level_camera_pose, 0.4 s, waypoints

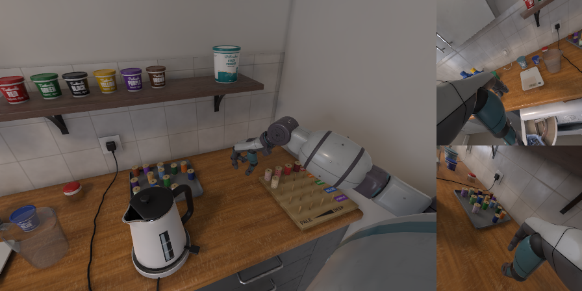R 99 523 669, -7 100 5, -77 -8 63, 19, tips 21 30 153, 22 85 155, 9 54 92. L -604 305 -72, 0 100 0, 64 0 -77, 119, tips 21 14 152, 30 -130 154, 6 -130 154. Base. Head -39 32. Camera 631, 0 52 85, 100 0 0
R525631417493600505423492563019t500500500i500500500m500500500 L349576232500600500564500423119t500500500i500500500m500500500 B500500500 E500500

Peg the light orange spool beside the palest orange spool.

R485631421491599505414490551019
